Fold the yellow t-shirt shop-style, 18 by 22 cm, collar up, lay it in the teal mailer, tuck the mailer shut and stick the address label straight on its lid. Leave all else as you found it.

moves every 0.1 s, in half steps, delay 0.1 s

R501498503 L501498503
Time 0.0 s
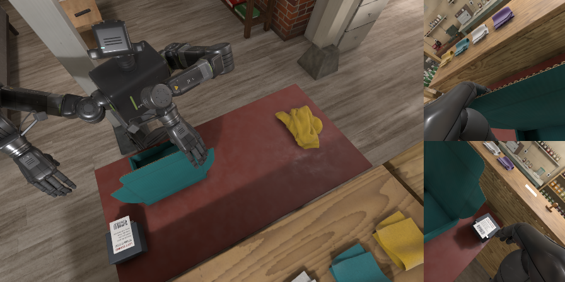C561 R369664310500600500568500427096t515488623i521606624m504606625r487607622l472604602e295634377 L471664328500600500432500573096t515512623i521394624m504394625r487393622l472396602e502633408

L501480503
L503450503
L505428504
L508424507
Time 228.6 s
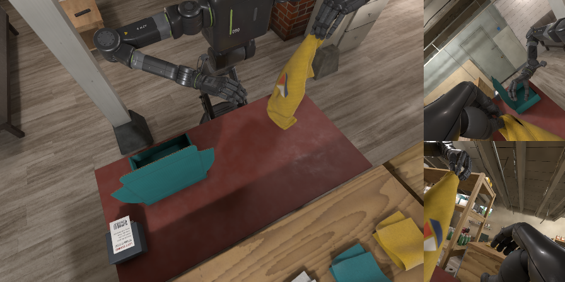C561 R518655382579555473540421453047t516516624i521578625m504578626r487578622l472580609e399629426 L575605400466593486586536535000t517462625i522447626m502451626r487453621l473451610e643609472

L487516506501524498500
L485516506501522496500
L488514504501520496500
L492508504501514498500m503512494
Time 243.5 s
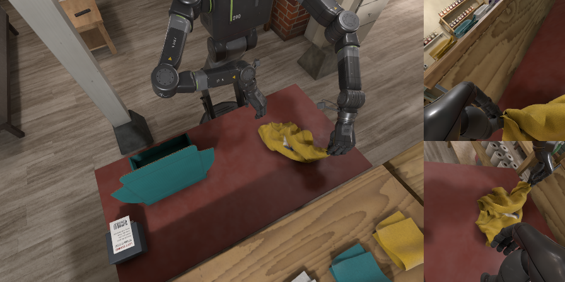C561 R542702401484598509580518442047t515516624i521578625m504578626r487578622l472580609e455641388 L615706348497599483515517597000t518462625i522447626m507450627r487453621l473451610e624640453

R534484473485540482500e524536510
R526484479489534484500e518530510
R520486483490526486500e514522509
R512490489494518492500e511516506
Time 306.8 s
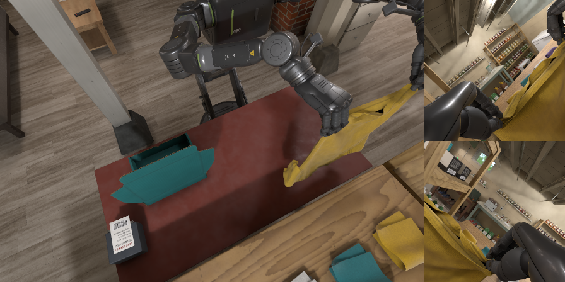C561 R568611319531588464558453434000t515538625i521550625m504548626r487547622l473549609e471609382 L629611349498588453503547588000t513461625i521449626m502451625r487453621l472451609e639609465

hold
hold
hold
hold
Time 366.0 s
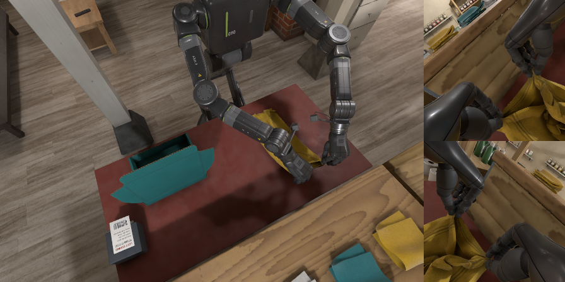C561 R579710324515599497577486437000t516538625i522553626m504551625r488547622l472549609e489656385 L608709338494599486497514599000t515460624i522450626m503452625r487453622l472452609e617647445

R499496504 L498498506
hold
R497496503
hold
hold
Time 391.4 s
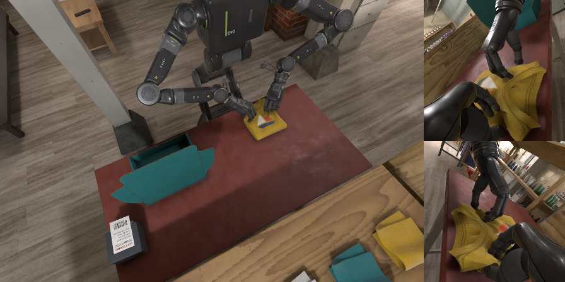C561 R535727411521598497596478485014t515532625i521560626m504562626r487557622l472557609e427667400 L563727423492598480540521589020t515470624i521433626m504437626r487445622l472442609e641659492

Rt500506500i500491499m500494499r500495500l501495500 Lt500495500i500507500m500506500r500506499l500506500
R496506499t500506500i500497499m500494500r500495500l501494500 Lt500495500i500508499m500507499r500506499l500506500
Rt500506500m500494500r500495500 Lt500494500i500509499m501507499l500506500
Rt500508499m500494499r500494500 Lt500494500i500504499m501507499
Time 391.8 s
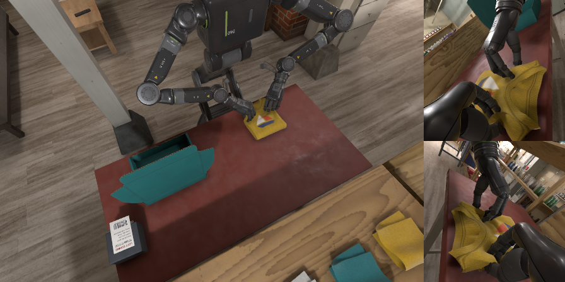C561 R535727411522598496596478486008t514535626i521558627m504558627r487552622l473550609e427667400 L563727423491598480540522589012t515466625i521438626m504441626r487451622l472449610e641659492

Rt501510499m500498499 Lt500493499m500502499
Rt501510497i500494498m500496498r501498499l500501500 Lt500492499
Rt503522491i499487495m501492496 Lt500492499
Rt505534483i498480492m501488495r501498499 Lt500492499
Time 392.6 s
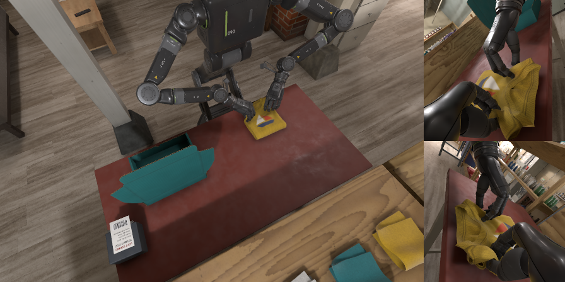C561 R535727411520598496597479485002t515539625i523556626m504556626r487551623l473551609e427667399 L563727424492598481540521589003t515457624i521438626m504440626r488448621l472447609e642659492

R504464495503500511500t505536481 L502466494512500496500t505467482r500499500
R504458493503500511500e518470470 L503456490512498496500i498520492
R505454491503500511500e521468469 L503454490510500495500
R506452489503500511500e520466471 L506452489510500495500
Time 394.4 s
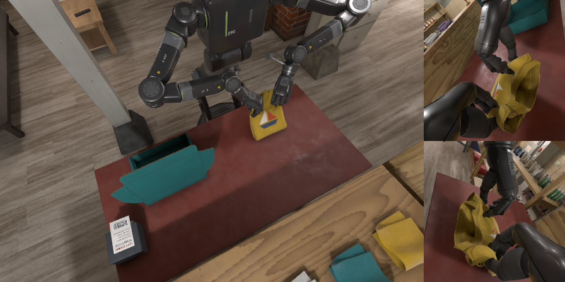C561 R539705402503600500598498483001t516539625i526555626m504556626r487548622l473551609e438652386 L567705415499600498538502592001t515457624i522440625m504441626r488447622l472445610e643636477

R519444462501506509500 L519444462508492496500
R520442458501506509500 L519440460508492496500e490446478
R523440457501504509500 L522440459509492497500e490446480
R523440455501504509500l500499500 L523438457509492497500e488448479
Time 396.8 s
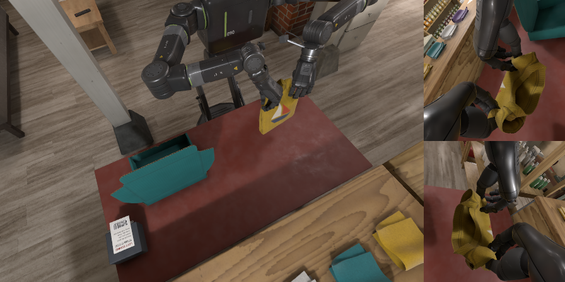C561 R542667381487599504594514469001t516539625i526554626m504556626r488545620l473550609e447629379 L571667394504599513529486595001t515457624i522440625m504441626r488447622l472445610e635609462

Rr500499500 B504480448
Rr501500500 B505477440
Rr500501500 B505475433
B506472426
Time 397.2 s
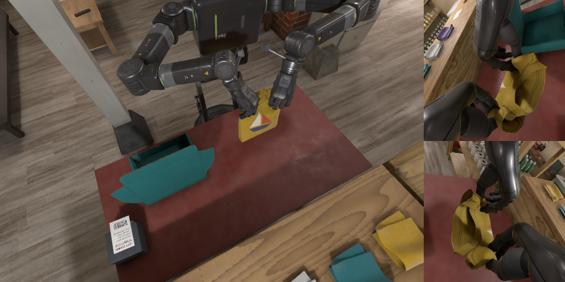C561 R520667374487599506589514456001t515539625i526554626m504556626r488545620l473550609e430629384 L550667382506599513542486590001t515457624i522440625m504441626r488447622l472445610e626609444

Rr500499499 B506470422
B506469419
B506468416
B506469416
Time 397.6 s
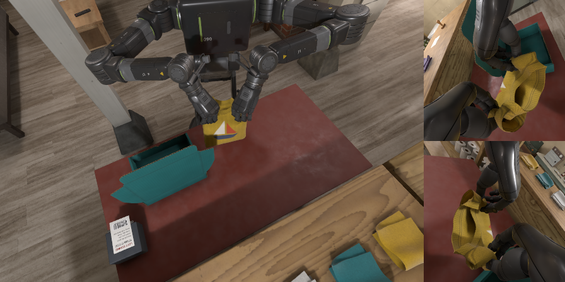C561 R479667368489599509574514435001t515539625i526554625m504557626r488544619l473550609e392629404 L510667369509599511563486576001t515457624i522440625m504441626r488447622l472445610e597609407

B506469418
B506470421
Ri494482492 B506472426
B506475432
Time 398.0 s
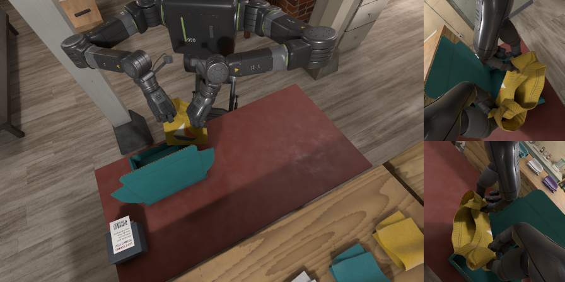C561 R443667373492599511558514419001t513539625i524554626m504557626r488544619l473550609e366629427 L473667366511599508579486560001t516457624i521440625m504441626r488447622l472445610e566609383

Ri496481491 B505477440
B504481449
Rt509536481 B503484458
B503489469
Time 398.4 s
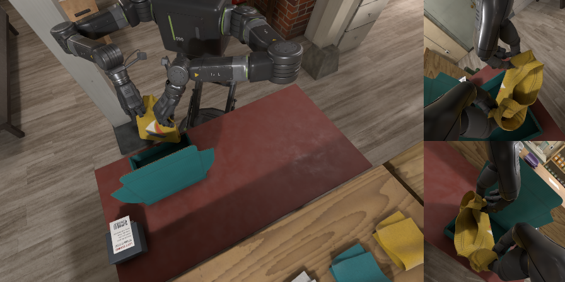C561 R421667380494599512546514412001t511540624i517555625m504557626r488544619l473550609e354629442 L450667369513599507587486548001t516457624i521440625m504441626r488447621l472445610e547609373

B502492480
B501497490
hold
hold
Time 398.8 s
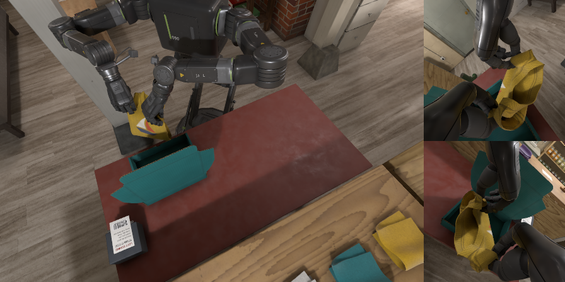C561 R414667383494599513541514410001t510540624i517555625m504557626r488544619l473550609e349629450 L442667370513599506589486544001t516457624i521440625m504441626r488447621l472445610e537609369

hold
hold
hold
R499498502
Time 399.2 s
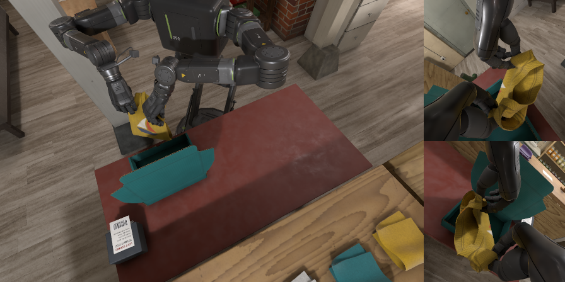C561 R414667383494599513541514410001t510540624i517555625m504557626r488544619l473550609e349629450 L443667370513599506589486544001t516457624i521440625m504441626r488447621l472445610e537609369

hold
hold
R507498492498506499500 L503498484496506499500
R511498480494514498500 L504498468495512496500
R511498472494518498500 L504498455493516496500
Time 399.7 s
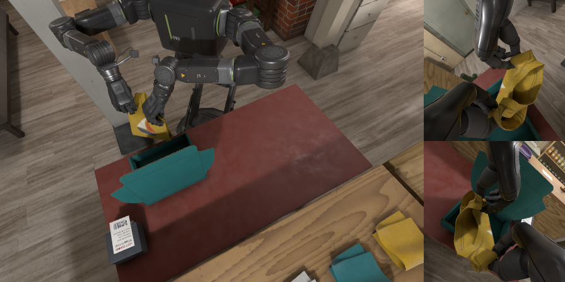C561 R415667382495599512539513409001t510540624i517555625m504557626r488544619l473550609e350629449 L443667368513599504590486542001t516457624i521440625m504441626r488447621l472445610e537610369

R512498470494520498500 L504498451491518495500
R511498468492522498500 L500498449489518496500
R511498468492522498500 L498498447489520496500
R509500465492524498500 L497498446489520494500
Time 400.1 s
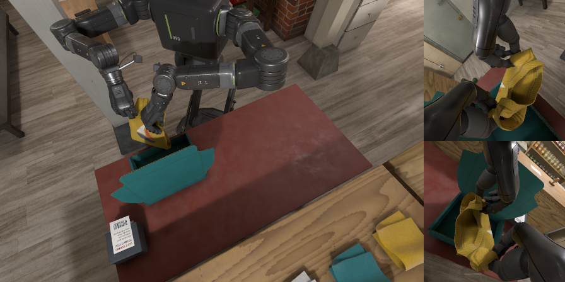C561 R417667375498600508526508404001t510540624i517555625m504557626r488544619l473550609e352629445 L443667358516599497594485532001t516456624i521440625m504441626r488447621l472445610e536611369

R510500463493524496500 L495500444489522494500
R509500461491526495500 L492500441489522494500e482504496
R509500461490526497500 L489500437489522496500e474502496
R505500458490526497500 L488498435487522496500
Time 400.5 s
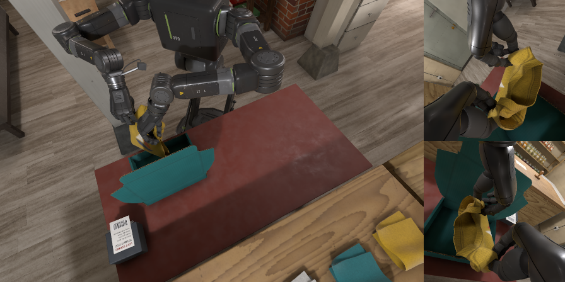C561 R419667367502600503511503401001t510540624i517555625m504557626r488544619l473550609e356630440 L442668347519598488597484519001t516456624i521440625m504441626r488447621l472445610e533612368

R506500456490526497500 L486500434487524494500
R502502456490526497500 L483502437487524494500
R500504456490526497500 L478506438487522494500
R495506458492524498500e519502481 L476508444489520496500
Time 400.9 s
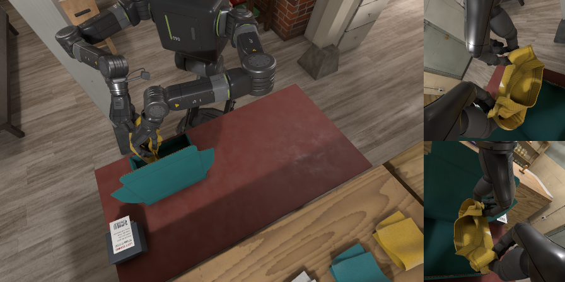C561 R420668359504600498496498400001t509540624i517555625m504557626r488544619l473550609e359631437 L439668335520596479598481507001t517456624i521440625m504441626r488447621l472445610e528614367

R492506461492522498500 L473508449489520496500
R490508467492522498500 L473510455489518496500
R487514470492522498500 L471516461489518494500
R482522473492520498500 L469522467490516497500
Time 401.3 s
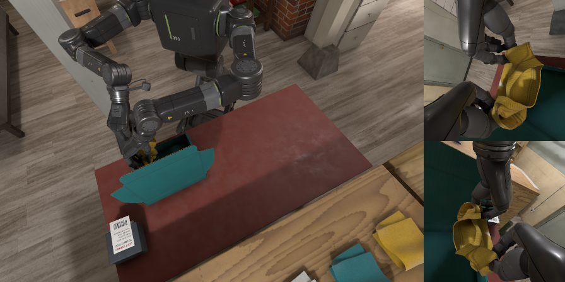C561 R418670350505600492478493403001t509540624i517555625m504557627r488544619l473550609e363633433 L434670323519593469597478494001t517456624i521440625m504441626r488447621l472445610e517618366

R480528477492518498500 L468526470492514498500
R485520487 L478518482494508498500
hold
hold
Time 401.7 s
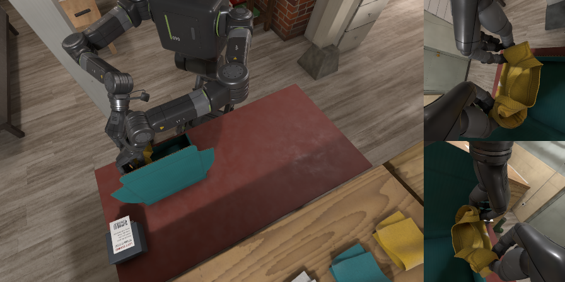C561 R415675345506599487469490405001t509540624i517555625m504557627r488544619l473550609e364636432 L428675318518592464596476487001t517456624i521440625m504442626r488447621l472445610e510621367

hold
hold
hold
hold
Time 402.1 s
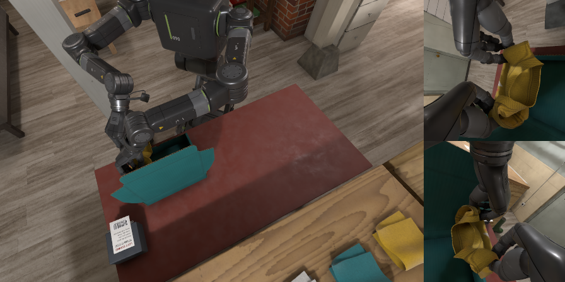C561 R415674346506599487469490405001t509540624i517555625m504557627r488544619l473550609e364636432 L429674318518591464596476487001t517456624i521440625m504442626r488447621l472445610e510621367

hold
hold
hold
hold
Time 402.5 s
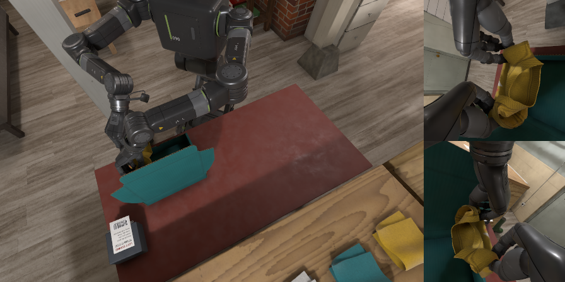C561 R415674346506599487469490405001t509540624i517555625m504557627r488544619l473550609e364636432 L428674318518591464596476487001t517456624i521440625m504442626r488447621l472445610e510621367

hold
hold
R513498511504502501500 L514498509
R526498517508504502500 L526498517e532490498
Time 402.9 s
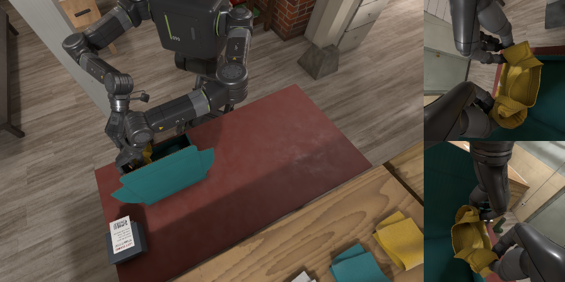C561 R415674346506599487469490405001t509540624i517555625m504557627r488544619l473550609e364635432 L428674318518591464596476487001t517456624i521440625m504442626r488447621l472445610e511621366

R532498519510506503500 L531500521
R526500517509506505500 L526500517
R515510511 L515510511
R506520506504502501500 L505520504
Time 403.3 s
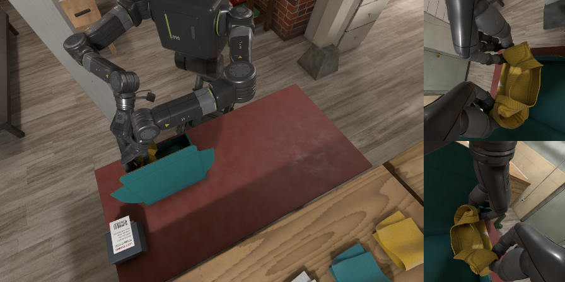C561 R420675348504600492466494406001t509540624i517555625m504557627r488544619l473550609e367634429 L433675321518591463596476488001t517456624i521440625m504442626r488447621l472445610e517620366

R499534502 L499534502
R497542501 L499542502
R496542501 L497542501
R494536500 L494536498
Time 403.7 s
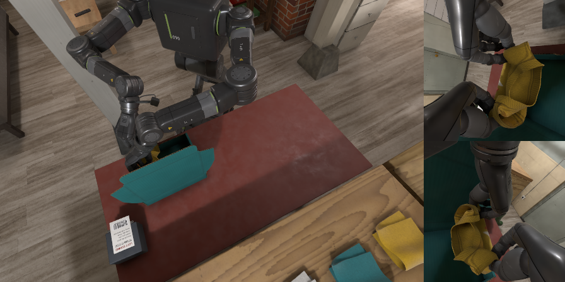C561 R420682349503600494465495406001t509540624i517555625m504557627r488544619l473550609e368638429 L434682321518591464596476487001t517456624i521440625m504442626r488447621l472445610e517624366

R484528497 L483528494
R473522491e492504506 L474520489
R466514487 L468514488
R466508487 L470510488
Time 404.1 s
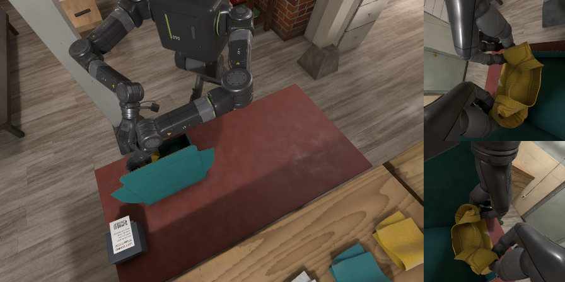C561 R417688347503600494465495406001t509540624i517555625m504557627r488544619l473550609e367640430 L430688319518591464596476487001t517456624i521440625m504442626r488447621l472445610e511628366

R472504489 L470504488e458504507
R475502492 L474502489
R483500494 L484500492
hold
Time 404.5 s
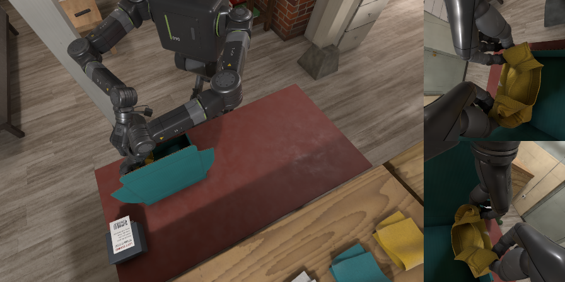C561 R411689345503600494466495406001t509540624i517555625m504557627r488544619l473550609e366641431 L425689317518591464596476487001t517456624i521440625m504442626r488447621l472445610e504629367

R499498502
hold
hold
hold
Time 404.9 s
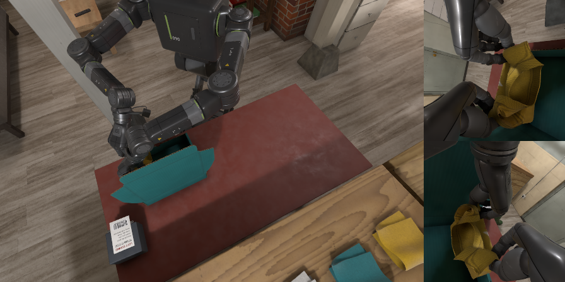C561 R411689344503600494465495406001t509540624i517555625m504557627r488544619l473550609e366641431 L424689316518591464596476487001t517456624i521440625m504442626r488447621l472445610e504629367

R501492503 L497490501
R503486503 L496482501
R507480504 L493474502
R506482506 L493476502
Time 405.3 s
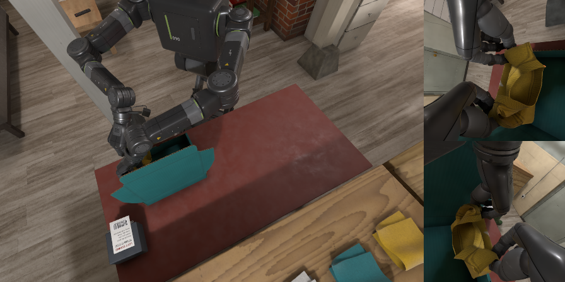C561 R411688344503600494465495406001t509540624i517555625m504557627r488544619l473550609e366640431 L424687316518591464596476487001t517456624i521440625m504441626r488447621l472445610e504628367

L490484499
L489494496
R499498502 L487500496
R499500502 L487502496
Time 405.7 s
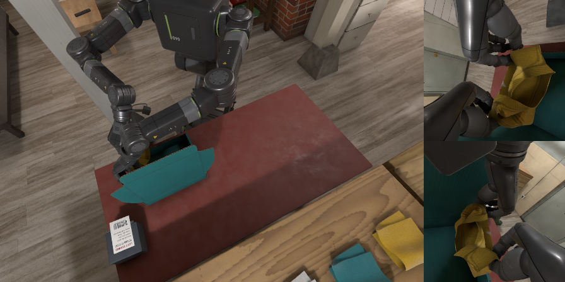C561 R412686345503600494465495406001t509540624i517555625m504557627r488544619l473550609e366639431 L421685316518591464596476487001t517456624i521440625m504441626r488447621l472445610e500628368

R501506503 L490508497
R501512503 L498514499
R501516503 L502520501
R503516503 L505520504
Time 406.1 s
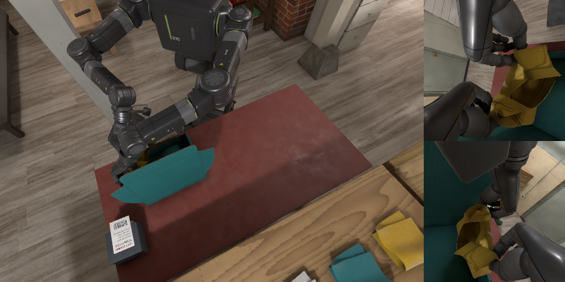C561 R412688345503600494465495406001t509540624i517555625m504557627r488544619l473550609e366641431 L420688315518591464596476487001t517456624i521440625m504441626r488447621l472445610e498629369

R514514509 L516518509
R525512514 L529512516
R534510518 L540510519
R538512519 L544510521e554494490
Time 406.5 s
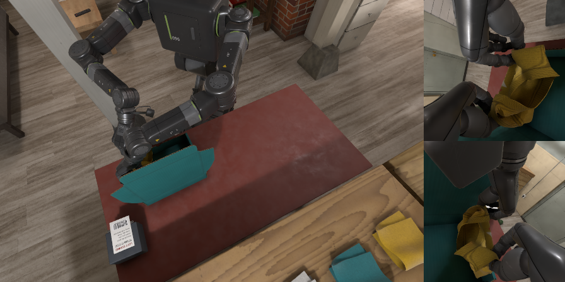C561 R415691347503600494465495406001t509540624i517555625m504557627r488544619l473550609e367643431 L424691317518591464596476487001t517456624i521440625m504441626r488447621l472445610e505630367

R538516519 L546512521e553494492
R537518521 L546516521e552498494
R537524521 L548522522e554506495
R537526521e515514492 L548528522e552506496
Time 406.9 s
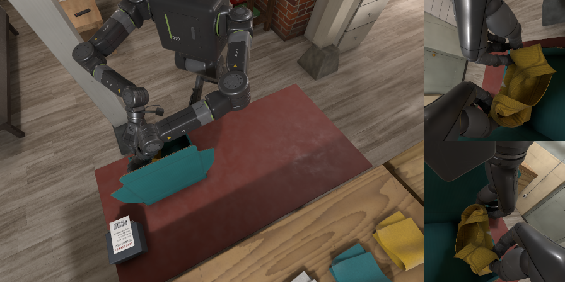C561 R422695350503600494465495406001t509540624i517555625m504557627r488544619l473550609e370645429 L433695321518591463596476487001t517456624i521440625m504441626r488447621l472445610e515630366

R537530521 L548530522
R534530519 L543530523
R532534519 L541534522
R530532518 L538532519
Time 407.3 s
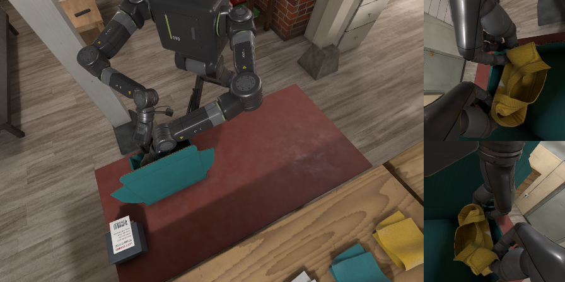C561 R429701353503600494465495406001t509540624i517555625m504557627r488544619l473550609e373649428 L441701325518591463596476488001t517456624i521440625m504442626r488447621l472445610e524631366

R526532517 L534534518
R525530514 L530534516
R521530513 L527534515
R517528512 L523530514
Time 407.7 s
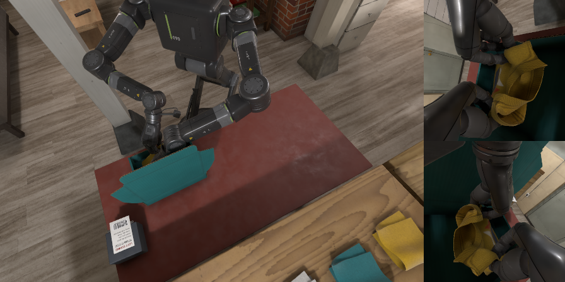C561 R434708356503600494465495406001t509540624i517555625m504557627r488544619l473550609e376653427 L447708328518591463596476487001t517456624i521440625m504442626r488447621l472445610e530634366

R512518508 L514520509
hold
hold
hold
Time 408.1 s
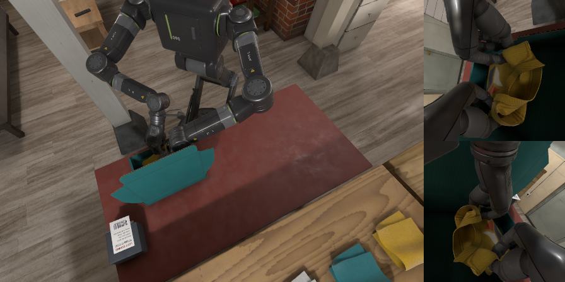C561 R436710356503600494465495406001t509540624i517555625m504557627r488544619l473550609e377655427 L449711328518591464596476488001t517456624i521440625m504442626r488447621l472445610e532635367

hold
hold
hold
R496496505
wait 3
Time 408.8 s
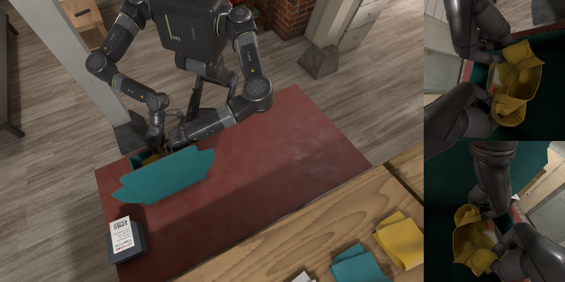C561 R435710357503600494465495406001t509540624i517555625m504557627r488544619l473550609e377655428 L449711328518591464596476487001t517456624i521440625m504442626r488447621l472445610e532635367

R503502503 L503502503
R506508506 L507508504
R508512507e505502497 L510512508
R508512507 L510512508
R508512507 L510512508
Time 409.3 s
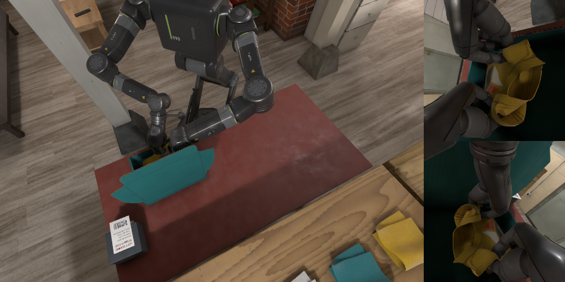C561 R437712357503600494465495406001t509540624i517555625m504557627r488544619l473550609e378655427 L450713329518591464596476487001t517456624i521440625m504442626r488447621l472445610e533636367

R510516509 L511514506
R510516509 L510516508
R510516508 L508516507e504502501
R508516507 L508516507
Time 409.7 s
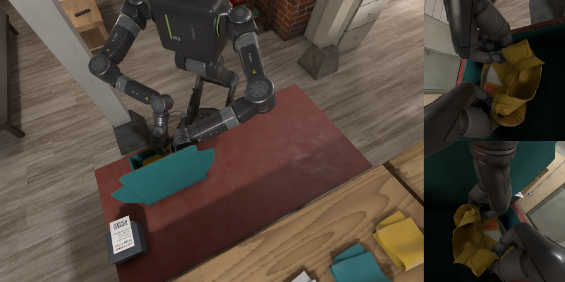C561 R439716358503600494465495406001t509540624i517555625m504557627r488544619l473550609e379657427 L452716330518591464596476487001t517456624i521440625m504442626r488447621l472445610e534637367

R508518507 L509516505
R506518506 L509516505
R506516506 L506516506
R506516506 L506514506
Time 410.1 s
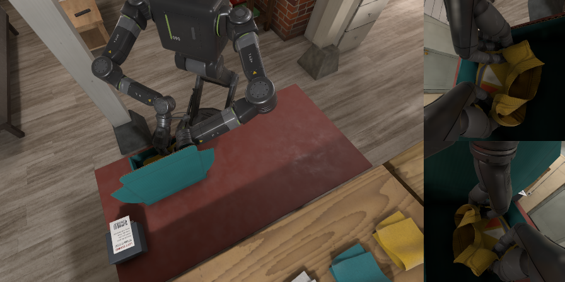C561 R440719359503600494465495406001t509540624i517555625m504557627r488544619l473550609e381659427 L454719331518591464596476487001t517456624i521440625m504442626r488447621l472445610e535638367

R506514506 L506516506
R504514506 L505514504
R503512505 L505512504
R503508505 L503506503
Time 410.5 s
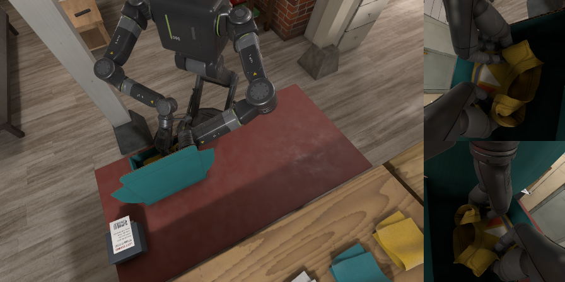C561 R442722359503600494465495406001t509540624i517555625m504557627r488544619l473550609e382661428 L455723331518591464596476487001t517456624i521440625m504442626r488447621l472445610e536640368

L501502503
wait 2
R499502504 L499502502
R499506504 L500506500
R501508504 L500508500
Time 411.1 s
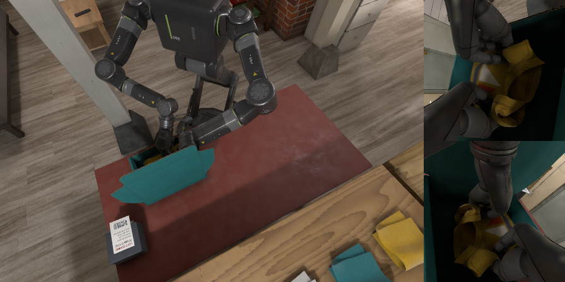C561 R442723360503600494465495406001t509540624i517555625m504557627r488544619l473550609e382662428 L455723332518591464596476488001t517456624i521440625m504442626r488447621l472445610e536641368

R501506503 L500508500
R501504503
hold
hold
